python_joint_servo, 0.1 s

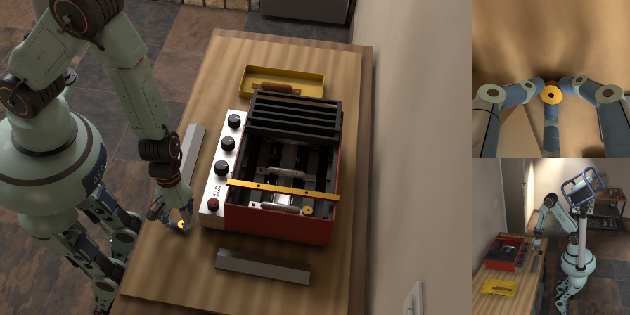R joints 14 29 134 -100 7 -49, 369 -132 870, 18 -19 -97, -68 68 -26, 20, tips 0 -17 146, 16 9 146, -16 9 146. Torso joints 307. Base. Camera 634 -758 1954, -12 62 -77, 98 20 0
arm.servo_j([0.247, 0.503, 2.344, -1.746, 0.116, -0.863])
arm.gripper.move(0.020)
arm.move_thumb(0.000, -0.017, 0.146)
arm.move_index(0.016, 0.009, 0.146)
arm.move_middle(-0.016, 0.009, 0.146)
torso.move(0.307)
base.move(0.000, 0.000, 0.000)

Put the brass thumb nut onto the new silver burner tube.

arm.servo_j([0.247, 0.503, 2.345, -1.756, 0.116, -0.853])
arm.gripper.move(0.006)
arm.move_thumb(0.000, -0.011, 0.143)
arm.move_index(0.008, 0.005, 0.142)
arm.move_middle(-0.009, 0.005, 0.142)
